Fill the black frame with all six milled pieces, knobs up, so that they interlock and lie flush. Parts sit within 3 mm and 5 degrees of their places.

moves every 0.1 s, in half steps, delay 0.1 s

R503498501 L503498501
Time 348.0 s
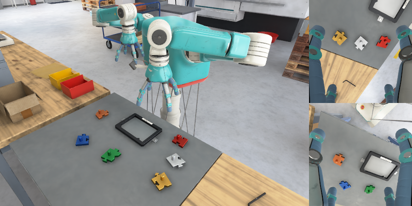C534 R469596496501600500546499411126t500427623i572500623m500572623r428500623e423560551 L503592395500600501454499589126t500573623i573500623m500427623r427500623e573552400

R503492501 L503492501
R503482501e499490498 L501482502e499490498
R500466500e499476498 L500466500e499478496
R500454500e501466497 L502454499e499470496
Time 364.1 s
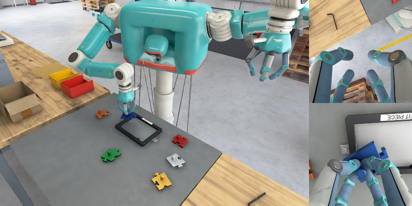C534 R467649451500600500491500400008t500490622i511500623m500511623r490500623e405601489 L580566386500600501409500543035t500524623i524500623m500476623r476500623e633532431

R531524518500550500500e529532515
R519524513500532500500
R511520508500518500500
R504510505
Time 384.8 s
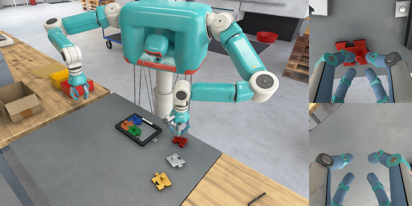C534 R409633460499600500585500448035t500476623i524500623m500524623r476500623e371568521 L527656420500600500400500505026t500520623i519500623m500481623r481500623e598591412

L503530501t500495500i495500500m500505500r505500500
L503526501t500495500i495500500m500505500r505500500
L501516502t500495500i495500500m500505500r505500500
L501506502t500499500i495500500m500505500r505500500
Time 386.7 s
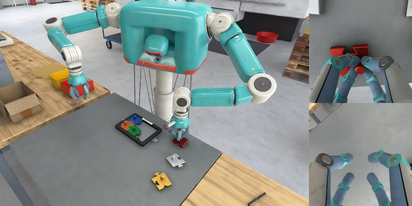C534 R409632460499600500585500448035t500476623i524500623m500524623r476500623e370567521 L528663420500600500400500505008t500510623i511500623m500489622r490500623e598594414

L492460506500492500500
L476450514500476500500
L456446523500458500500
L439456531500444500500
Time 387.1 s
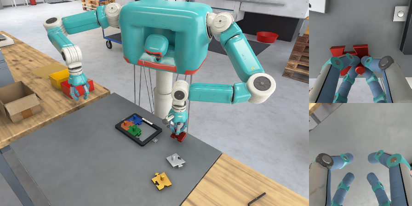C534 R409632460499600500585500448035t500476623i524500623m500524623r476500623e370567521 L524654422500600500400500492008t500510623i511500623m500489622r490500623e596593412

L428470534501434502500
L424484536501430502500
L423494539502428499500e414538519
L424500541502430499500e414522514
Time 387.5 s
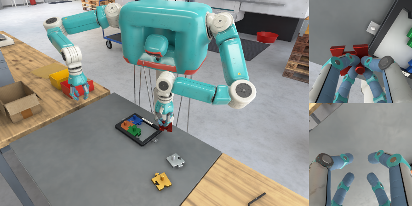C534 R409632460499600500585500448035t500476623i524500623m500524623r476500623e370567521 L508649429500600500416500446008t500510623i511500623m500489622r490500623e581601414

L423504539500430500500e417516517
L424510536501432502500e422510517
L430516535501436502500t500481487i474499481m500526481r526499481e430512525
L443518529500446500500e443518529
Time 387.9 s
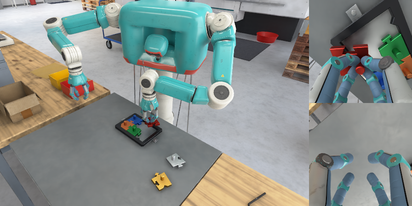C534 R409632460499600500585500448035t500476623i524500623m500524623r476500623e370567521 L491652437500600500453500412008t500510623i511500623m500489622r490500623e563605417

L457518525500456500500e456512523
L472518516500470500500e472502511
L484514508498484501500e484496503
L493508503e494498501
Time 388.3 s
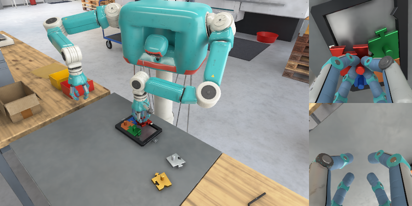C534 R409632460499600500585500448035t500476623i524500623m500524623r476500623e370567521 L483656441500600500480500402008t500510622i511500623m500489622r490500623e552607422

L499500503501498502500e499500498
hold
hold
Li474499481r526499481
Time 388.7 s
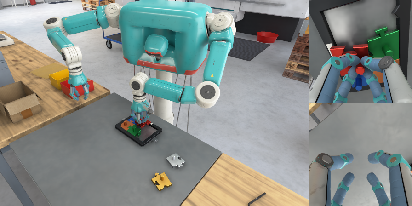C534 R409632460499600500585500448035t500476623i524500623m500524623r476500623e370567521 L482657442500600500482500402008t500510622i511500623m500489622r490500623e552607422

L497500499499498498500i474499481r526499481
L496502497500494496500i474499481r526499481
L497504499i474499481r526499481
L501504502i474499481r526499481
L501506502i474498481r526498481
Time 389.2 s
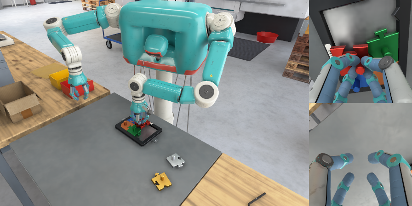C534 R409632460499600500585500448035t500476623i524500623m500524623r476500623e370567521 L482658441502600500484500401008t500510622i511500623m500489622r490500623e550607422

L501506502i474498481r526498481
L501508502i474498481r526498481
L501508502i474498481r526498481
L501508502i474498481r526498481
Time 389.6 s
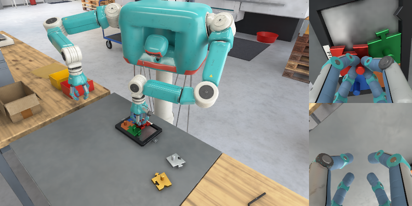C534 R409632460499600500585500448035t500476623i524500623m500524623r476500623e370567521 L482660441502600500484500401008t500510622i511500623m500489622r490500623e551607423

L501508502i474498481r526498481
L501506502i474498481r526498481
Li474498481r526498481
Li474498481r526498481
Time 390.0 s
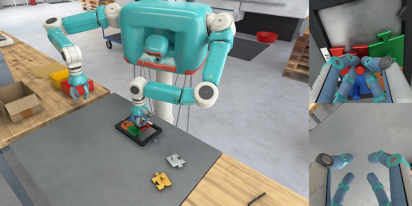C534 R409632460499600500585500448035t500476623i524500623m500524623r476500623e370567521 L482662441502600500484500401008t500510622i511500623m500489622r490500623e551608424

Li474498481r526498481
Li474498481r526498481
Lt500490494i486499492m500514492r514499492
Lt500499500i499500500m500501500r501500500
L500496500t500501500i501500500m500499500r499500500
Lt500502500i502500500m500498500r498500500
Lt500503499i503500499m500497499r497500499
L501496502t500507499i506500499m500494499r493500499
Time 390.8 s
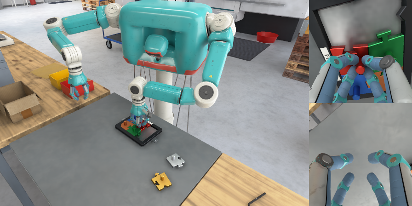C534 R409632460499600500585500448035t500476623i524500623m500524623r476500623e370567521 L482662441502600500484500401012t500512623i513500623m500487623r487500623e551608424

L502488499t500506500i506500500m500494500r494500500
L505476496
L515462484
L528448465
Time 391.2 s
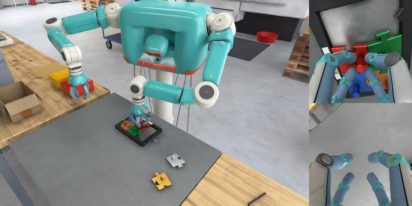C534 R409632460499600500585500448035t500476623i524500623m500524623r476500623e370567521 L482660441501600500484500401024t500519622i518500623m500481623r482500623e551607423

L543446442
L557454424
L563464414
L566474411
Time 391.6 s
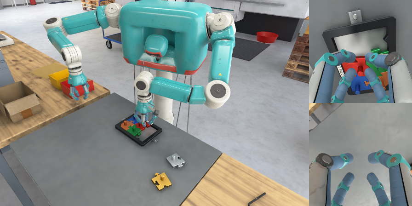C534 R409632460500600500585500448035t500476623i524500623m500524623r476500623e370567521 L491650429501600500484500401025t500519623i519500623m500481623r481500623e560602415

L568482410
L570492409498500501500
L568502410
L565510414
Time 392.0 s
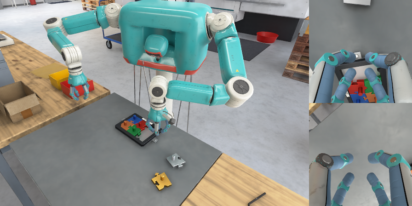C534 R409632460500600500585500448035t500476623i524500623m500524623r476500623e370567521 L505646409501600500484500401025t500519623i519500623m500481623r481500623e577595409

L555520425
L543528442
L529530464
L516526482
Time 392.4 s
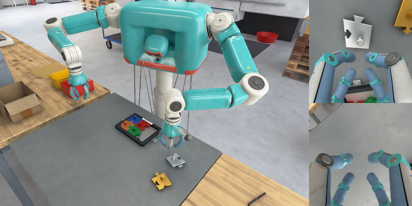C534 R409632460499600500585500448035t500476623i524500623m500524623r476500623e370567521 L517650393501600500484500401025t500519623i519500623m500481623r481500623e587592409

L506518495
L500508500
hold
hold
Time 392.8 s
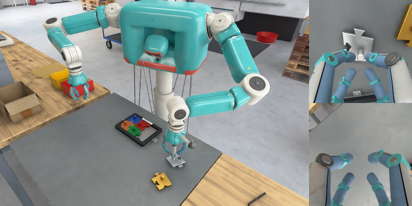C534 R409632460499600500585500448035t500476623i524500623m500524623r476500623e370567521 L519655390501600500485500401025t500519623i519500623m500481623r481500623e588593410

hold
L499508503t500496500i496500500m500504500r504500500
L499520503501500502500
L500528504t500496500i495500500m500504500r505500500
L501528502t500496500i495500500m500505500r505500500
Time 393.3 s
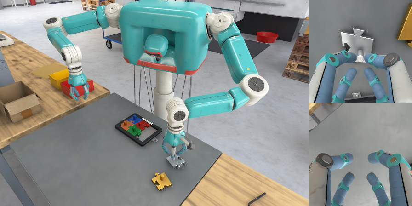C534 R409632460499600500585500448035t500476623i524500623m500524623r476500623e370567521 L519657391500600500484500401020t500516623i517500623m500483623r483500623e588594410

L501524502t500496500i495500500r505500500
L501516502t500501500i495500500m500505500r505500500
L501506502m500505500r505500500
Lt500499500i498500499m500501499r502500499
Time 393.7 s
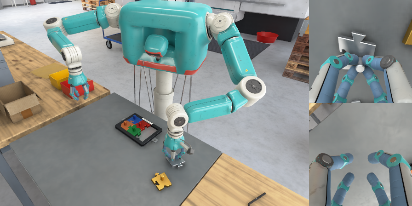C534 R409632460499600500585500448035t500476623i524500623m500524623r476500623e370567521 L519663391500600500485500401013t500513623i513500624m500487623r488500623e587596411

Lt500491497i487500493m500511494r512500493
Lt500484492i477500485m500520486r522500485
Lt500481488i471500479m500526481r528500479
Li472500480r527500480
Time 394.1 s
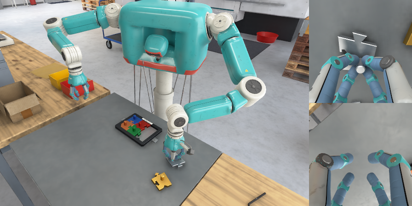C534 R409632460499600500585500448035t500476623i524500623m500524623r476500623e370567521 L519663391500600500485500401009t500512623i511500623m500489622r489500623e587596412

Li473500480
L500492500
L499478503500502500500
L498460505500508500500
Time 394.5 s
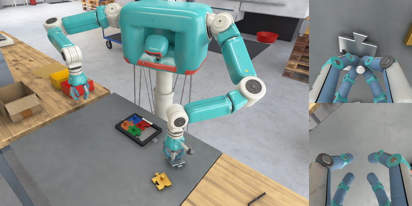C534 R409632460499600500585500448035t500476623i524500623m500524623r476500623e370567521 L519663391500600500484500401008t500511622i511500623m500490622r490500622e587596412

L493446514500524500500
L489438528500548500500
L483442539499568498500
L479454543497580499500
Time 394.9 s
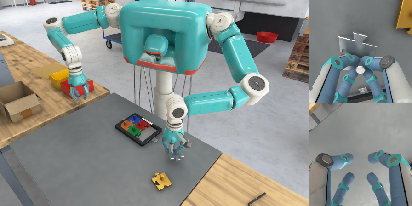C534 R409632460499600500585500448035t500476623i524500623m500524623r476500623e370567521 L518653394500600500466500406008t500511622i511500623m500490622r490500622e588592409

L478468546500586500500
L478478548500586500500
L477486549500586500500
L477492549500586500500
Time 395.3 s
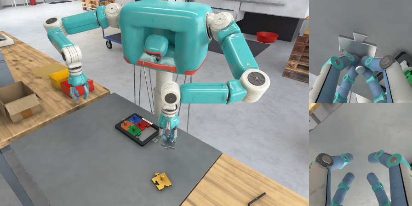C534 R409632460499600500585500448035t500476623i524500623m500524623r476500623e370567521 L513646403500600500417500444008t500511622i511500623m500490622r490500622e585587406

L477494549500588500500
L478498548500588500500
L478502548500586500500
L478504548500586500500
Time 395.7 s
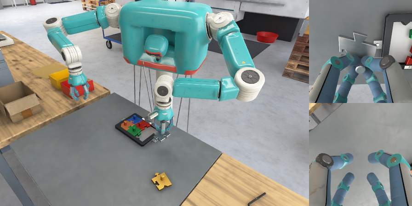C534 R409632460499600500585500448035t500476623i524500623m500524623r476500623e370567521 L508645413500600500400500506008t500511622i511500623m500490622r490500622e579584404

L478506546498588501500i473499480r526499481
L476510547498588501500
L478516548500586500500
L478520548500584500500
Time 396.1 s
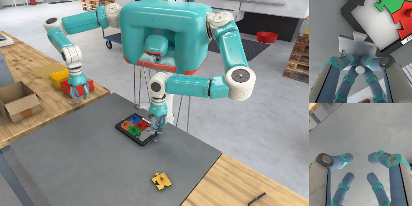C534 R409632460499600500585500448035t500476623i524500623m500524623r476500623e370567521 L503648423500600500424500565008t500511622i511500623m500490622r490500622e571583403

L480522543500578500500
L484524536498566501500
L489526528498548501500i473499480m500524483r526499481
L493524517500530500500i473499480r526499481
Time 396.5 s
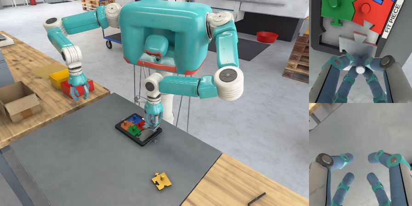C534 R409632460499600500585500448035t500476623i524500623m500524623r476500623e370567521 L498653432500600500472500596008t500511622i511500623m500490622r490500622e563583404

L497516508500516500500i473499480r526499481e494512507
Lt500482488i473499480r526499481e501510506
L501498502i473498480r526498481
Li473498480r526498481
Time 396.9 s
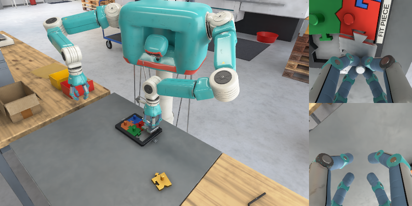C534 R409632460499600500585500448035t500476623i524500623m500524623r476500623e370567521 L497657434500600500487500599008t500511622i511500623m500490622r490500622e561585405

Li473498480r526498481
L499498503502496499500i473498480r526498481
L499500503502490499500i473498480r526498481
L499502503502488499500i473498480r526498481
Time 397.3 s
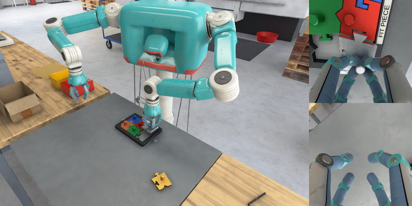C534 R409632460499600500585500448035t500476623i524500623m500524623r476500623e370567521 L497657434500600501484500599008t500511622i511500623m500490622r490500622e561586405

L501502502i473498480r526498481
L501502502i473498480r526498481
L500506500i473498480r526498481
L501508502i473498480r526498481
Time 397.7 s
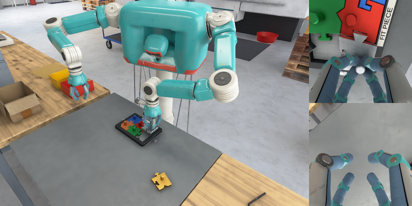C534 R409632460499600500585500448035t500476623i524500623m500524623r476500623e370567521 L497659434501600501480499598008t500511622i511500623m500490622r490500622e561587406

L501508502i473498480r526498481
L501508502i473498480r526498481
L503508501i473498480r526498482
L503508501i473498480r526498482
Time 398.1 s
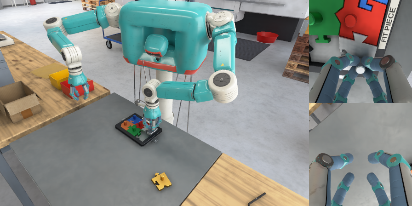C534 R409632460499600500585500448035t500476623i524500623m500524623r476500623e370567521 L497661434501600501480499598008t500511622i511500623m500490622r490500622e560588407

Li473498480r526498482
Li473498480r526497482
Li473497480r526497481
Li473497480r526497481
Lt500486491i479498486m500519488r520498487
Lt500495497i492499496m500507496r507499496
L501498502t500501500i501500500m500499500r499500500
Lt500502500i502500500m500498500r498500500
Lt500503500i503500500m500497500r497500500
L500496500t500504500i503500500m500496500r496500500
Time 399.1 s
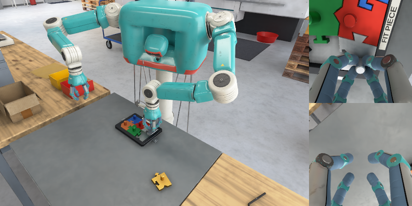C534 R409632460499600500585500448035t500476623i524500623m500524623r476500623e370567521 L497662434501600501480499598013t500513622i513500623m500487622r488500623e561589407

L500492500t500506500i506500500m500494500r493500500
L500480500t500504501m500495501
L502466495500496500500
L505448478500488500500t500501501m500498501
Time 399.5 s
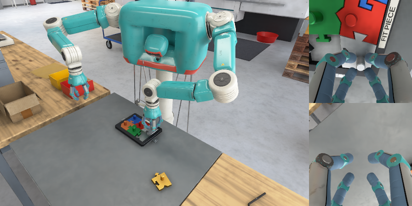C534 R409632460499600500585500448035t500476623i524500623m500524623r476500623e370567521 L497659434501600501480499598023t500519623i518500623m500482623r482500623e561588406

L507434459500478500500
L510436433500466500500
L513448412500456500500
L516462399500450500500
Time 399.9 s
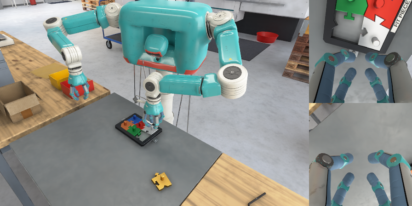C534 R409632460499600500585500448035t500476623i524500623m500524623r476500623e370567521 L499647423500600501461499592025t500519623i520500623m500481623r480500623e565581403

L516474395500448500500
L516486395500446500500
L517494392498446501500
L518504394497446499500
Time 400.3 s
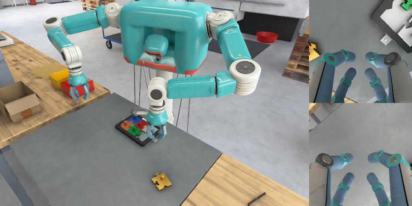C534 R409632460499600500585500448035t500476623i524500623m500524623r476500623e370567521 L502643400500600501428499569025t500519623i520500623m500481623r480500623e573575400

L516512395499448498500
L514520400500450500500
L514528409498454501500
L512534428498462501500
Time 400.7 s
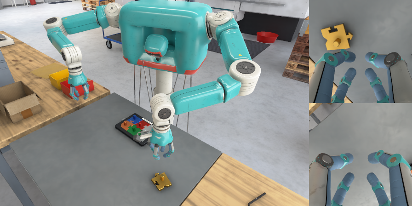C534 R409632460499600500585500448035t500476623i524500623m500524623r476500623e370567521 L506646377500600501407500537025t500519623i520500623m500481623r480500623e572576401

L510536447500472500500
L505532469499484498500
L502524486497494499500
L501512497498498501500
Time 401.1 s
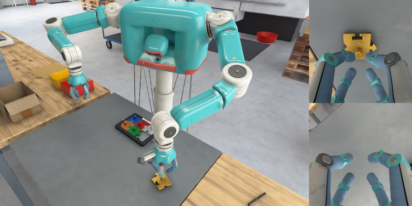C534 R409632460499600500585500448035t500476623i524500623m500524623r476500623e370567521 L507654367500600501402500520025t500519623i520500623m500481623r480500623e567579402

hold
hold
L501508502
L501520502t500495500i496500500m500504500r503500500
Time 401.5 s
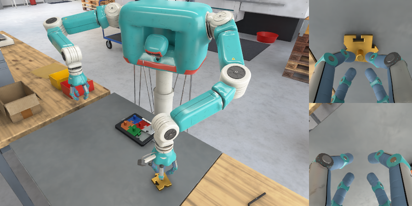C534 R409632460499600500585500448035t500476623i524500623m500524623r476500623e370567521 L507655366500600500402500519025t500519623i520500623m500481623r480500623e566580402

L501526502t500494500i495500500m500505500r504500500
L500526500t500494500i495500500m500505500r504500500
L501520502t500494500i495500500m500506500r504500500
L501514502t500494500i495500500m500506500r504500500
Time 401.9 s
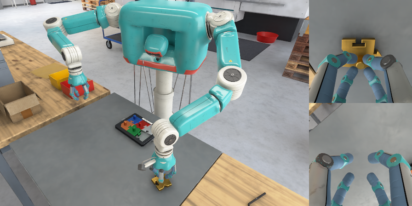C534 R409632460499600500585500448035t500476623i524500623m500524623r476500623e370567521 L507661366500600500402500519015t500513624i515500623m500485623r484500623e564583404

Lt500499500i494500500m500506500r505500501
Lt500500499i494500499m500501499r505500500
Li499500499r505500500
Lt500493497i493500496m500508496r506500497
Lt500486493i482500489m500519490r516500490
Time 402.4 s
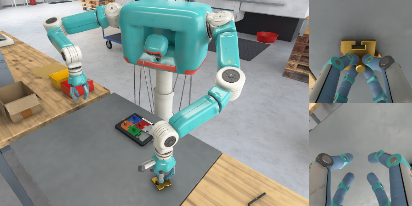C534 R409632460499600500585500448035t500476623i524500623m500524623r476500623e370567521 L507663366500600500402500519012t500513624i512500624m500488624r488500624e564584404

L501498502t500483491i477500486m500524486r521500486
Lr520500487
L501494502m500522487
L501488502
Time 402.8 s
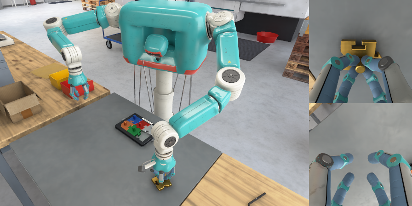C534 R409632460499600500585500448035t500476623i524500623m500524623r476500623e370567521 L507663366500600500402500519008t500511623i511500623m500489623r489500623e564584404

L500470504500502500500t500483490i477500485m500523485r521500486
L496452511498506501500t500482489i474500483m500526483r523500484
L491438527498516501500t500480487i472500480m500528480r526500481
L484432550500528500500t500479486i471500479m500529479r527500480
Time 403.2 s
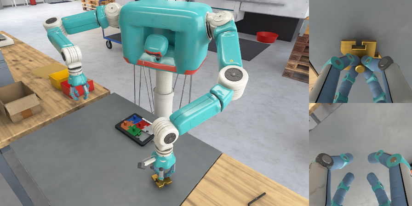C534 R409632460500600500585500448035t500476623i524500623m500524623r476500623e370567521 L507658367500600500402500521008t500511623i511500623m500490624r489500623e566582403

L476444576500542500500
L469460592500554500500
L466478600500560500500
L465492603500560500500
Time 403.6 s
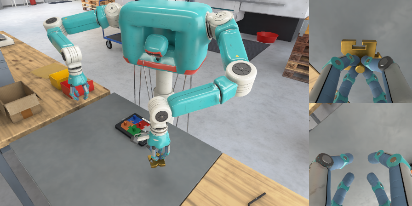C534 R409632460499600500585500448035t500476623i524500623m500524623r476500623e370567521 L502647382500600500413500549008t500511623i511500623m500490623r490500623e570577401

L466504605500560500500
L468510604500560500500
L468516600500558500500
L470522594500554500500
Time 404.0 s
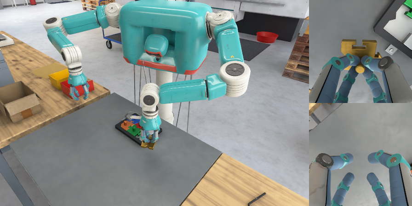C534 R409632460499600500585500448035t500476623i524500623m500524623r476500623e370567521 L495649404500600500443500582008t500511623i511500623m500490623r490500623e565578402

L473524579500546500500
L479524563500536500500
L487520542500524500500
L494516525500514500500
